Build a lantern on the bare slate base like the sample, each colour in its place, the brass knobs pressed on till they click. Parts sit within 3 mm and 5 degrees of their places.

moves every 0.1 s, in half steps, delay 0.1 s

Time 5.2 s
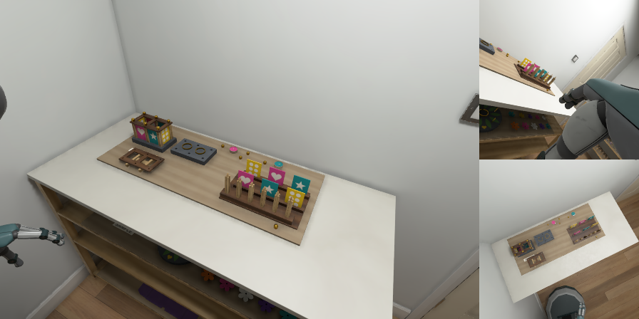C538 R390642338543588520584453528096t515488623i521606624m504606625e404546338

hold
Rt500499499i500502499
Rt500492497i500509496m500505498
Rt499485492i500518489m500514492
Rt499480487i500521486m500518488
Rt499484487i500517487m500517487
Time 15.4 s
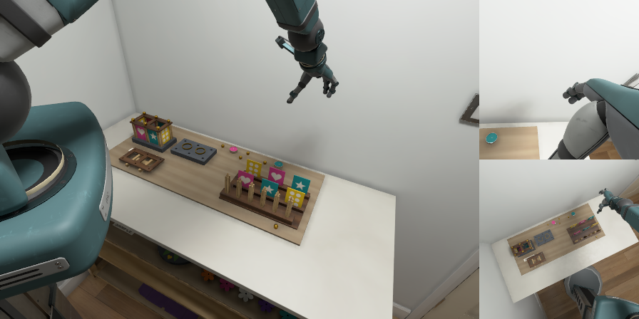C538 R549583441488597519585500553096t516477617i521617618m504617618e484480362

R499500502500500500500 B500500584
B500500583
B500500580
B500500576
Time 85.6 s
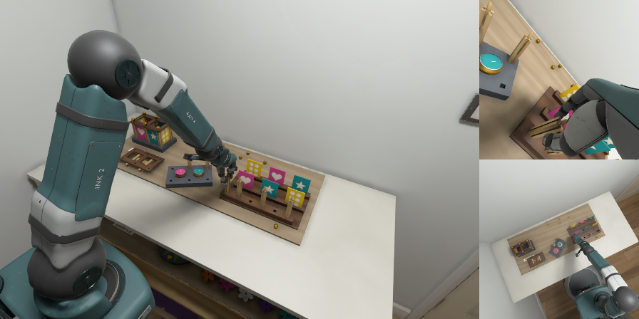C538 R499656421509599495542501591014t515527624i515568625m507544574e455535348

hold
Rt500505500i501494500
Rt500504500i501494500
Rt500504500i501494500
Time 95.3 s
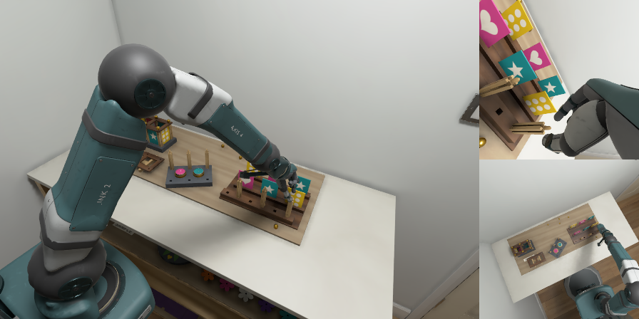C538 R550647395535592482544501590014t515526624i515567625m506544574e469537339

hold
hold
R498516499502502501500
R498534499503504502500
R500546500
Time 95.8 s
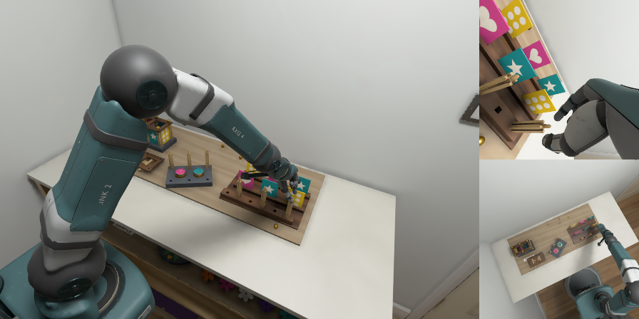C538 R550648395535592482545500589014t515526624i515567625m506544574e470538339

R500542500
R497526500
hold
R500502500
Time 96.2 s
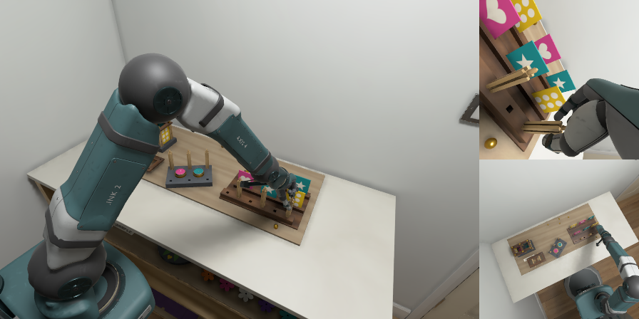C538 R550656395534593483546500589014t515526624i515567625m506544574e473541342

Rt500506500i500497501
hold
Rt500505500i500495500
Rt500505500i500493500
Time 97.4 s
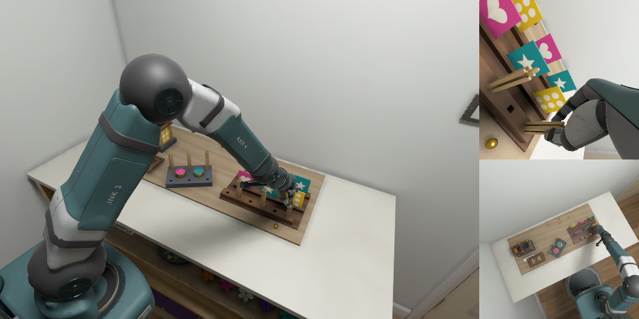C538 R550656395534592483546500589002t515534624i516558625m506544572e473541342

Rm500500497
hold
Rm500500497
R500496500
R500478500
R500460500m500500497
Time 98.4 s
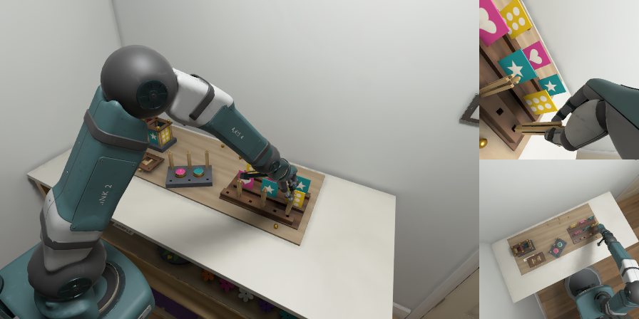C538 R549646395534593483546500589002t515534625i516558625m507544564e468537339

R449418529500488500500
R433430539499486502500
R422446548499482502500
R415460553500480500500
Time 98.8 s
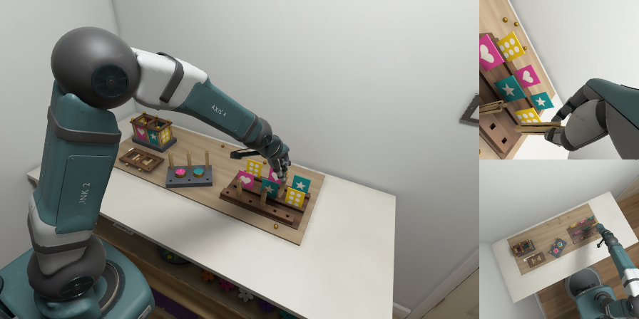C538 R540630401535592485539500592002t515534625i516558625m507545563e457531333

R410474556502480501500
R408484558502480501500
R415492553499480502500
R422496548500482500500
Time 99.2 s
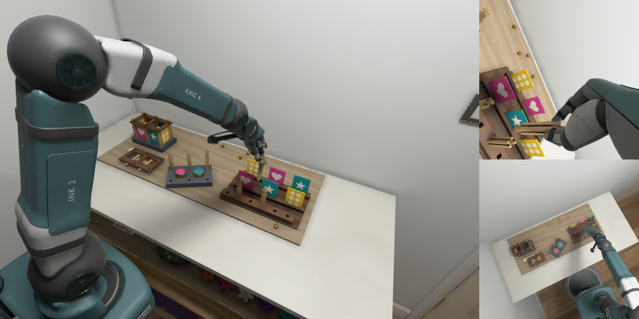C538 R520623413537592491523500597002t515534625i516558625m507545563e448528331

R423500546502482501500
R419504548502480501500
R412510553499478502500
R407518556499478502500
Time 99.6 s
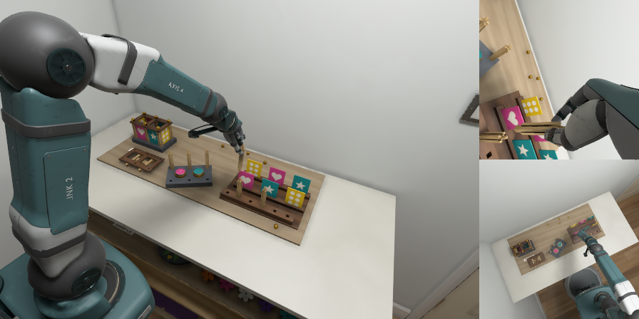C538 R504623423538592497510500600002t515534625i516558625m507545563e444528332

R407528556502478501500
R412542553502480501500
R423560546502482501500
R433574539500484500500
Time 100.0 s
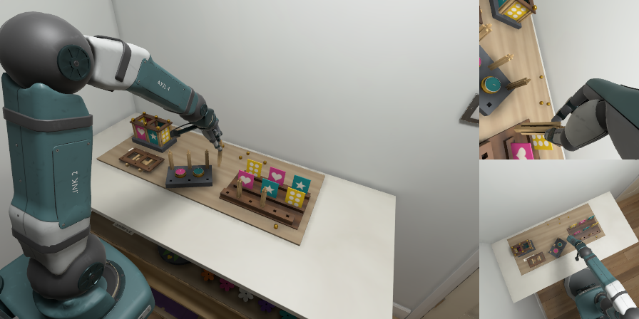C538 R488629432538593502496500600002t515534625i516558625m507545563e444529337

R453580527500488500500t502513496
R472578516
R487564507502498501500
R493546502
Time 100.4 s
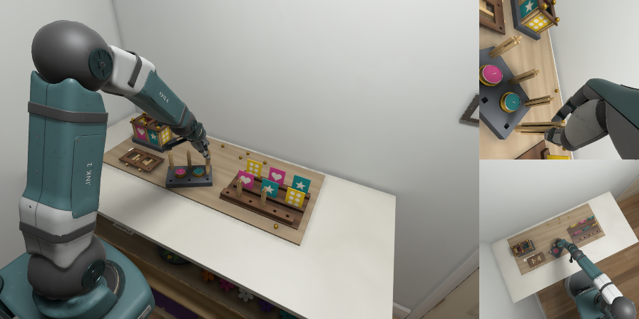C538 R479646438537593505488500599002t515534624i516558625m507545563e446534350

R494524501
R497508500
hold
hold
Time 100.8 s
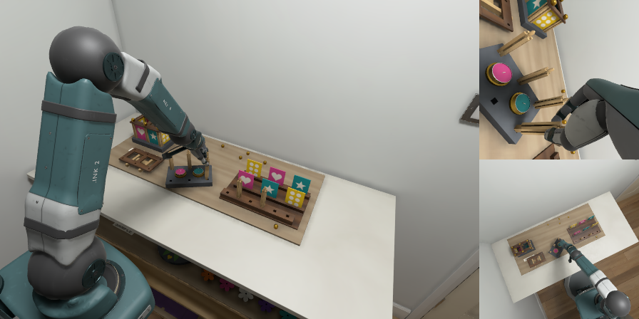C538 R478651439537593505488499599002t515534624i516558625m507545563e446535352

R501502498501498498500
R502506497504498495500
hold
R500504500
R500508500
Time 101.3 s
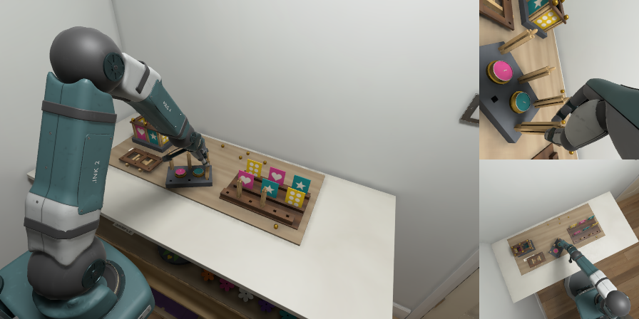C538 R478651438539592507486498599002t515535624i516558625m507545563e446536352

R500510500
R500514500
R500510500
R500506500
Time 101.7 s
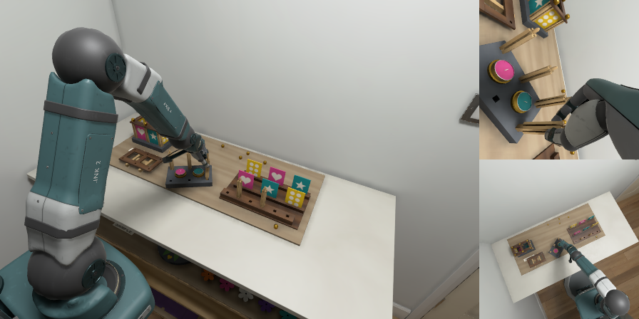C538 R478653439539592507486498599002t515535624i516558625m507545563e447536353

hold
R500504500
hold
hold
R500496500
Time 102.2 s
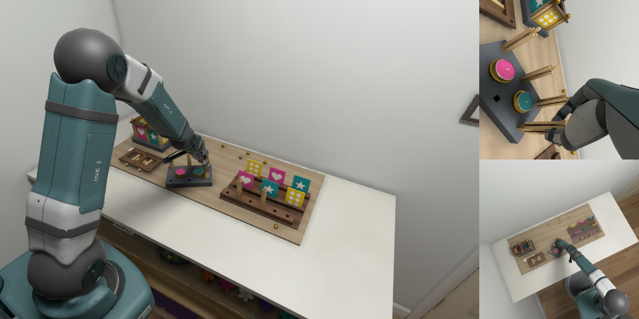C538 R478653438539592507486498599002t515535624i516558625m507545563e447536353

R500490500
hold
hold
R500498500
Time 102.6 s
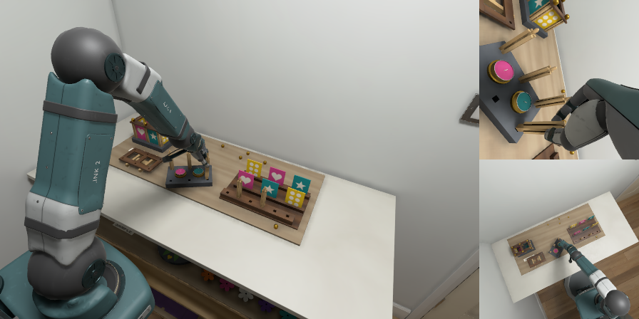C538 R478652438539592507487498599002t515535624i516558625m507545563e447536352

hold
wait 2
R503500500504500498500
R504502498507498495500
hold
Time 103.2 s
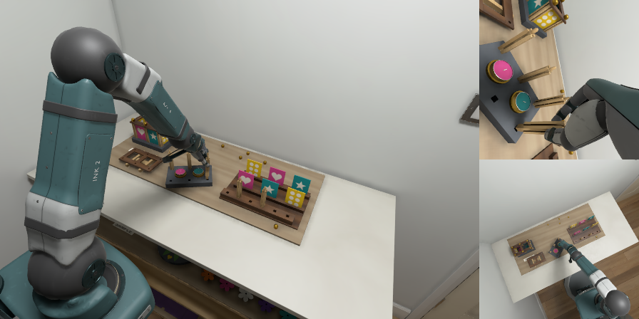C538 R479652438539591509486496599002t515535624i516558625m507545563e447536352

R500502500
hold
R500502500
R500504500
R500506500
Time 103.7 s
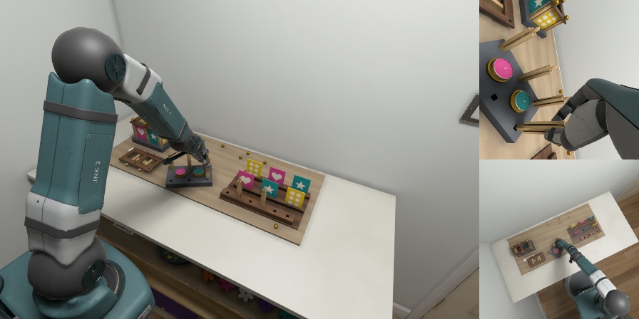C538 R479652438540591510486495599002t515535624i516558625m507545563e447536353

R500508500
R500510500
hold
hold
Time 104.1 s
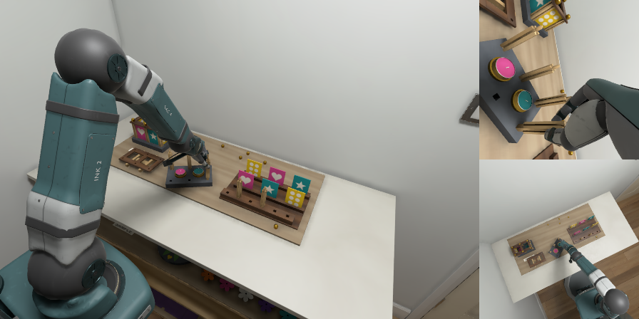C538 R479654438540591510486496599002t515535624i516558625m507545563e447537354

Rt503513496i502490497
hold
hold
R496504499501496496500
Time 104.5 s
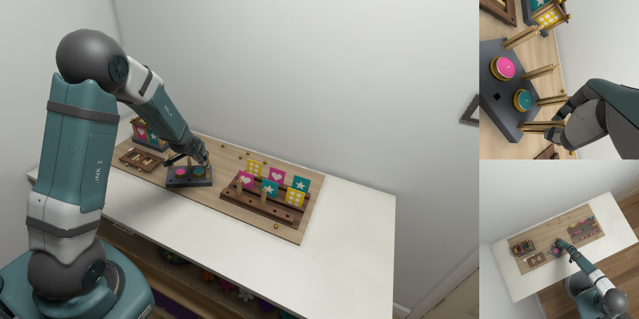C538 R479654438540591510486496599002t517535624i516559626m507545563e447537354

R492508497501492493500
R494512498499494494500
R497514500
R500512500
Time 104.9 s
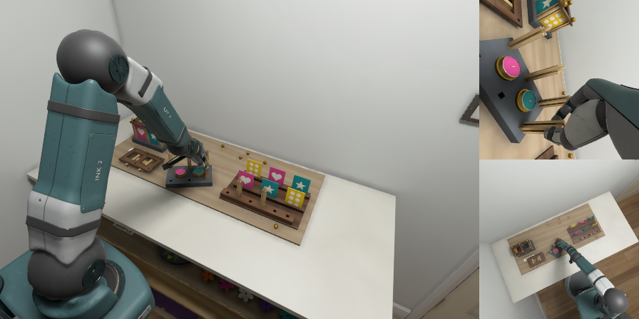C538 R478656438543589512482496598002t517535624i517559626m507545563e447538355

R498510499
R498506499
hold
hold
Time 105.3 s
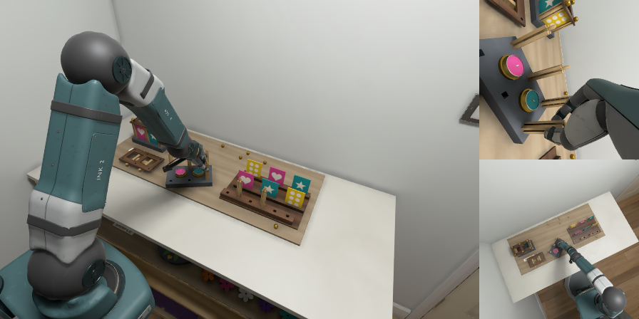C538 R478657438543589512482496598002t516535624i516559626m507545563e447538356

Rt500506498i500494498
Rt501500500i500500501
Rt500498500i500502500
Rt500496500i500504499
Rt500493500i500507499m500500502
Rt499494500m500497504
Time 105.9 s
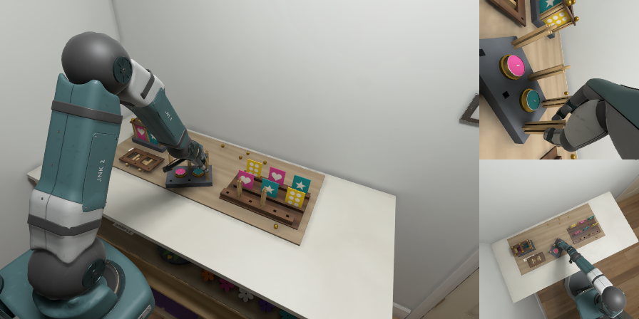C538 R478658438543590512482496598005t516533624i516562626m507545563e447538356

Ri499503500m500500505
Ri499500500m500500506
Rm500500506
Ri500499500m500500505
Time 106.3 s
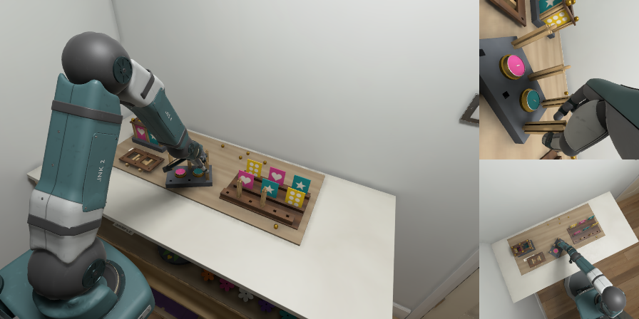C538 R478658438543590512482496598013t516527624i515567626m507544568e447538356

Rm500499503
Rm500500502
hold
R500490500
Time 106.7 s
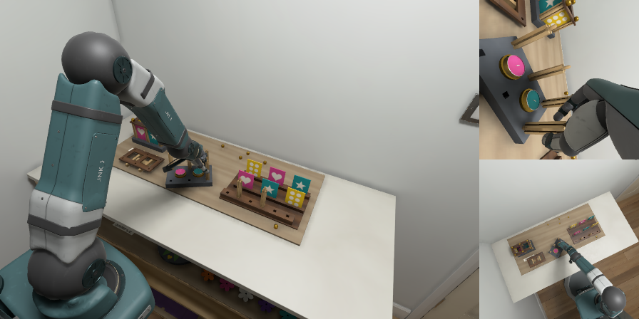C538 R478658438543590512482496598013t516527624i515567626m507543573e447538356

R500470500
R505454497t500499500i500501500
R515448491500504500500
R535454479499512504500
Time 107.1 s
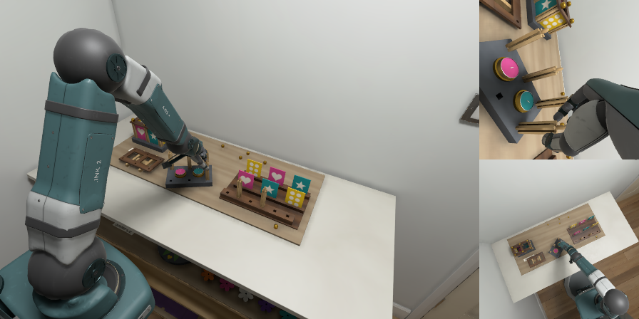C538 R478652438543589512482496598013t516527624i515567626m507543574e446536352

R561460462498522506500
R584470449498528509500
R593480444498532509500
R597486442497532510500
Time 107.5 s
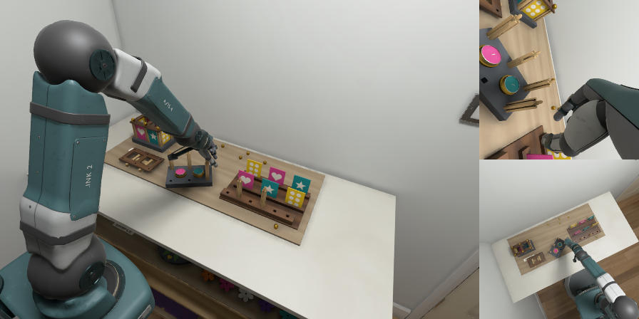C538 R491644430540592504498496600014t515526624i515568626m507543574e448532343

R598488440498534509500
R600488439498534509500
R598490440498534509500
R598496440498532509500
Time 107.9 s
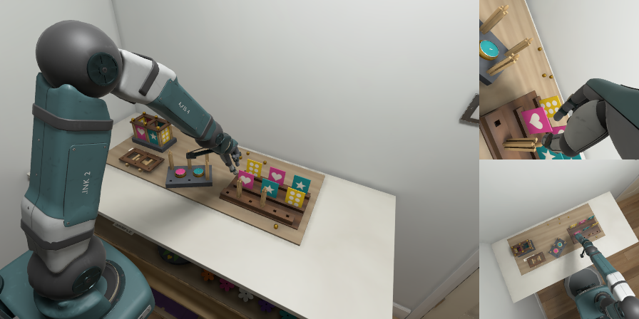C538 R508642419534594495519498598014t515526624i515568626m507543574e451531340

R596506441501532508500
R581518449501526506500
R556532465500518503500
R531532481499510502500
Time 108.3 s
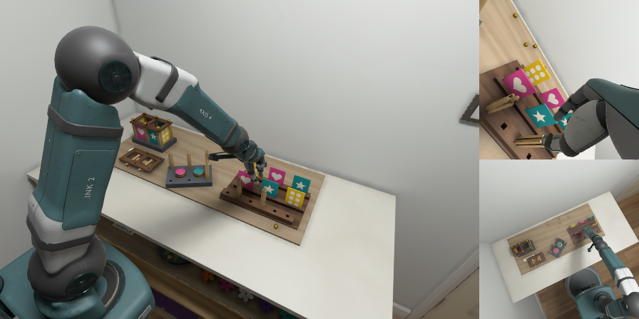C538 R527643407525596489541500591014t515526624i515568626m507543574e459533339

R513518490
hold
hold
hold
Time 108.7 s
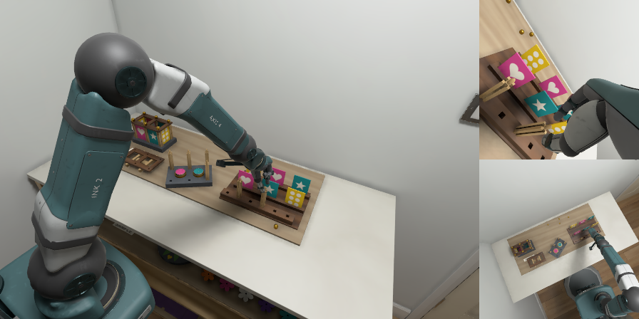C538 R529647405524596488544501590014t515526624i515568626m507543574e461534340

R500518500502502501500
R500534500
R502544501
R500540500
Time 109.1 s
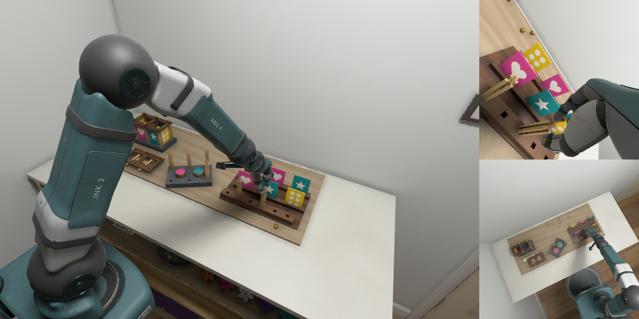C538 R529650405524596488545500589014t515526624i515568626m507543574e463535341

R500524500
hold
R500502500
Rt500505500i500494500
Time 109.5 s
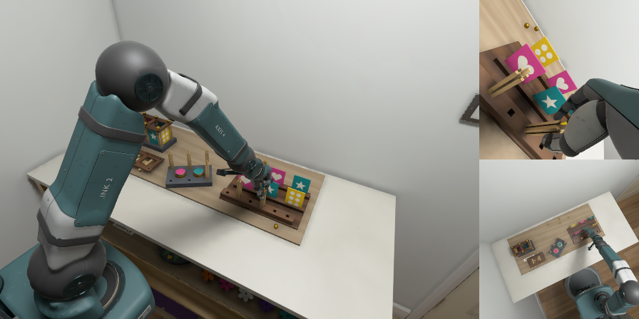C538 R529656405524596488545500589014t515526624i515568626m507543574e465538344

hold
Rt500505500i500494500
Rt500504500i501494500
Rt500499500i501494500
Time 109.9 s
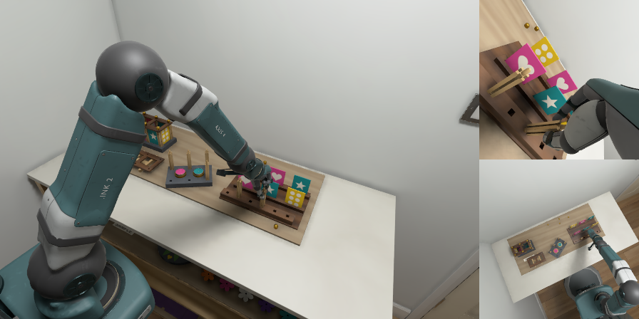C538 R529656405524596488545500589008t515530625i515562626m507543574e465538344

Ri501494500
Ri500494500
Rt500505499i500497499
Rt501511498i501494497m500500499
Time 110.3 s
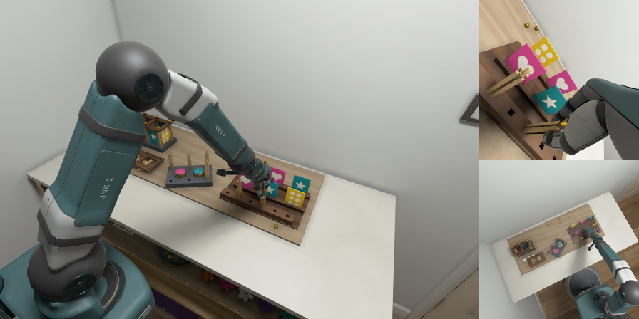C538 R529656405524596488545500589006t515529625i516556626m507544574e465538344

Rt501515496i502490495m500500497
Ri502489495
Rm500500497
Rm500500497
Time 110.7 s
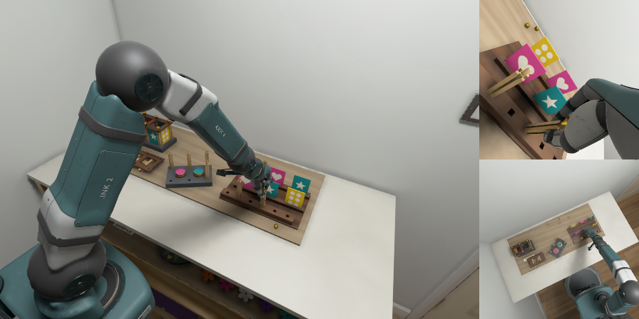C538 R529656405524596488545500589003t515532624i516556626m507544571e465538344

Rm500500497
hold
R500496500t501511497m500500497
R500478500
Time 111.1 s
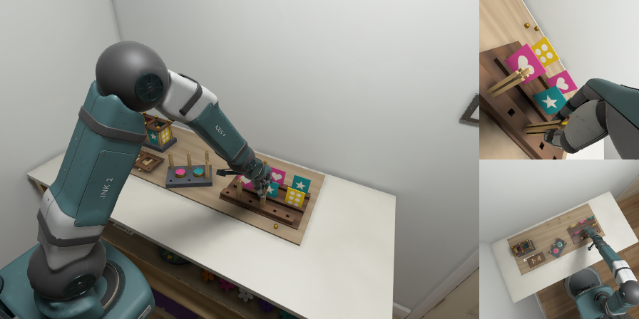C538 R529656405524596488545500589003t515532624i516556626m507544568e465538344

R500458500i502488495m500500497
R497444500
R496438502m500500497
R487422507500498500500
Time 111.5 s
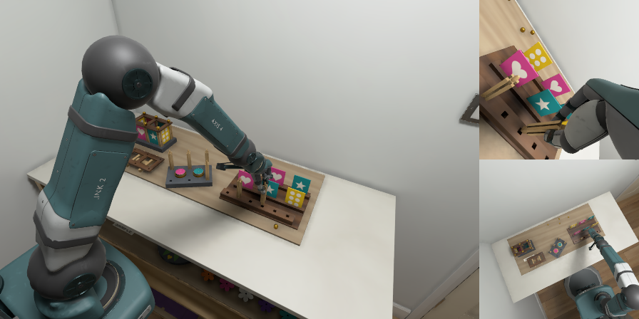C538 R529647405524596488545500589003t515532624i516556625m507544565e460534339

R474406513500494500500
R453408521500490500500
R432424531500486500500
R412454540500480500500
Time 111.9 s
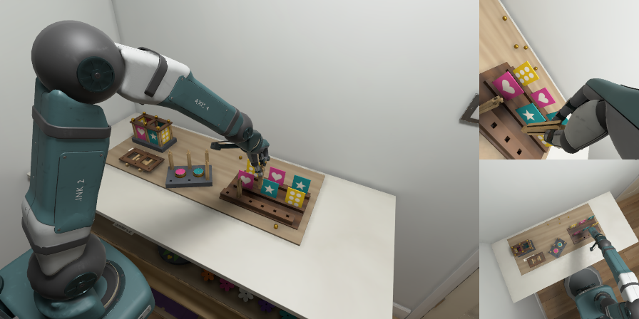C538 R522629409525596490540500592003t515532624i516556625m507544563e450528331

R400480546500478500500
R396506548499476502500
R395522549499476502500
R396532550500476503500
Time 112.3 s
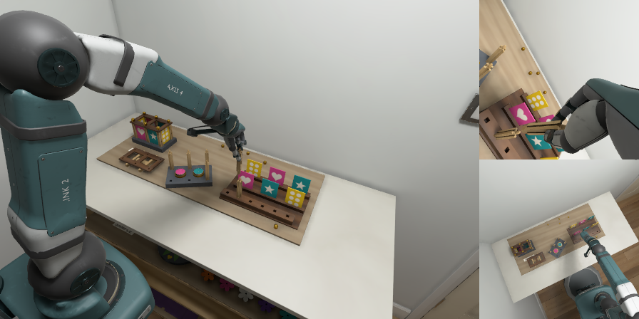C538 R505625416526596493526500596003t515532624i516556625m507544563e445527329

R397536549502476501500
R397538549502476501500
R396540548502474501500
R396544548500476500500
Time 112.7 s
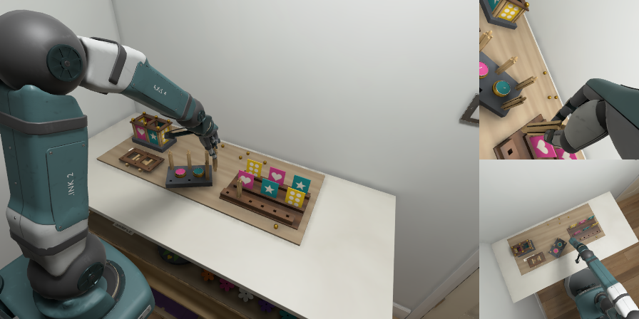C538 R482633427526596498507500600003t515532624i516556625m507544563e442528335

R400548546499476502500
R415556540500480503500
R432562531502486501500
R458558518502492501500
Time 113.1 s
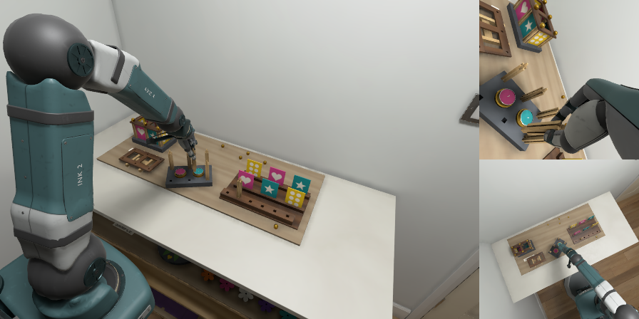C538 R466641435526596501493500600003t515532624i516556625m507544563e441530342

R481546508
R493526502
hold
hold
